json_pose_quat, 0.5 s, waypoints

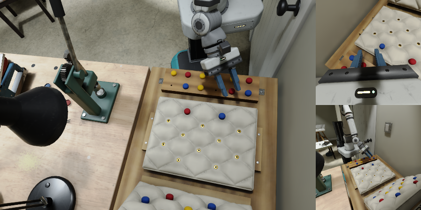R 539 -23 67, 71 23 -67, 31 -95 0, 34. Camera 888 -179 738, -44 -11 -89, 9 98 -16
{"arm": {"position": [0.539, -0.023, 0.067], "rotation": [0.066, -0.901, -0.143, -0.404], "gripper": 0.034}}

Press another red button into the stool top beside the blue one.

{"arm": {"position": [0.511, -0.007, 0.045], "rotation": [0.067, -0.901, -0.144, -0.403]}}
